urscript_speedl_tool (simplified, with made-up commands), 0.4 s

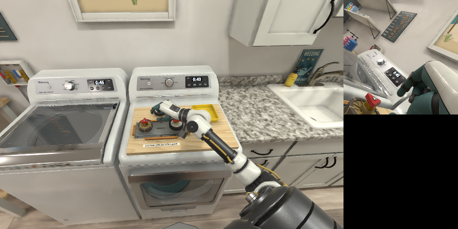R -77 454 526, -63 68 37, -61 -73 30, 17, tips 15 24 124, 15 68 125, 6 44 75, -10 40 66, -21 39 60. Base. Head -33 40. Camera 1544, 0 65 76, 100 0 0

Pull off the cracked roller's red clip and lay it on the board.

speedl(in_tool([0.041, 0.013, 0.090, -0.03, 0.03, -0.02]), a=5)
rq_move(211)
set_thumb([0.000, 0.000, 0.000])
set_index([0.000, 0.000, 0.000])
set_middle([0.000, 0.000, 0.000])
set_ring([0.000, 0.000, 0.000])
set_little([0.000, 0.000, 0.000])
set_base([0.000, 0.000, 0.000])
set_head([0.00, 0.00])
